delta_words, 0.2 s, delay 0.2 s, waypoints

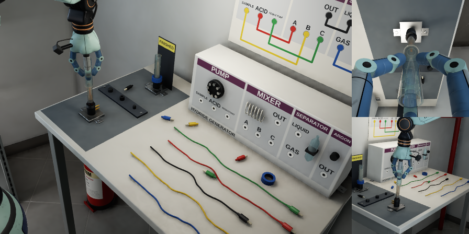R -230 609 986, 2 100 2, -25 -1 97, 19, tips 0 -16 146, 16 9 146, -17 9 146. Base. Camera 1641, 5 61 79, 100 -8 0

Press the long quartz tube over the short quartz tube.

R down 5 close 15t500514494i482493491m519488489
